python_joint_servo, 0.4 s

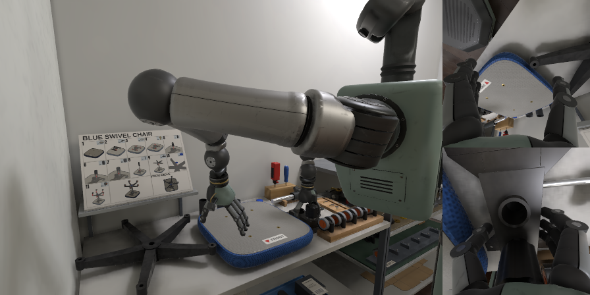R joints 88 63 -122 108 -57 -11 -117, 418 -363 31, 0 0 -100, -36 -93 0, 83, tips 0 -53 145, 23 48 147, 0 48 147, -23 48 147. L joints 107 45 -117 121 -61 2 6, 462 164 187, 6 -16 -98, 93 37 0, 126, tips 0 76 145, 23 -74 147, 0 -74 147, -23 -74 147. Torso joints 625. Base. Camera -57 690 568, 69 -70 -17, -71 -70 -2
right.servo_j([1.534, 1.100, -2.137, 1.892, -0.997, -0.194, -2.037])
right.gripper.move(0.083)
right.move_thumb(0.000, -0.053, 0.145)
right.move_index(0.023, 0.048, 0.147)
right.move_middle(0.000, 0.048, 0.147)
right.move_ring(-0.023, 0.048, 0.147)
left.servo_j([1.869, 0.778, -2.048, 2.114, -1.061, 0.028, 0.107])
left.gripper.move(0.126)
left.move_thumb(0.000, 0.076, 0.145)
left.move_index(0.023, -0.074, 0.147)
left.move_middle(0.000, -0.074, 0.147)
left.move_ring(-0.023, -0.074, 0.147)
torso.move(0.625)
base.move(0.000, 0.000, 0.000)

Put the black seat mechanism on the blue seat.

right.gripper.move(0.070)
right.move_thumb(0.000, -0.048, 0.145)
right.move_index(0.023, 0.040, 0.147)
right.move_middle(0.000, 0.040, 0.147)
right.move_ring(-0.023, 0.040, 0.147)
